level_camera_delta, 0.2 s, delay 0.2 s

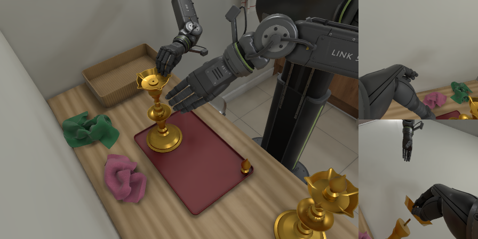R -88 540 686, -46 60 -65, -20 -79 -58, 0, tips 15 36 104, 18 47 106, 4 41 105, -10 40 102, -22 39 91. L -11 376 427, -43 77 48, 75 0 66, 81, tips 13 10 103, 18 -89 104, 3 -90 105, -11 -90 102, -24 -88 86. Base. Camera 1696, -6 75 66, 100 8 0

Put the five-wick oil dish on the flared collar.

R500502501500500500501t496531480i498474486m500494497r500496498l500500499 L500500499t500500500
